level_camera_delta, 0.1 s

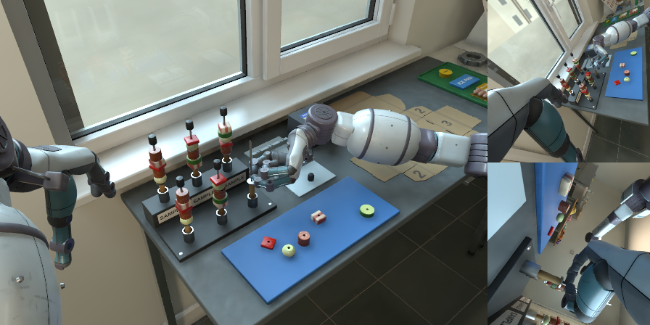R -6 659 777, -97 10 -21, 20 -7 -98, 0, tips 25 47 133, 30 64 135, 9 55 79. L -256 459 445, 0 100 0, -15 0 -99, 119, tips 22 14 152, 30 -130 154, 6 -130 154. Base. Camera 1576, -2 62 78, 100 3 0

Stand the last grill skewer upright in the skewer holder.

R500506500500500500500t502508496i500493496m500500500 L500500500 B500500500
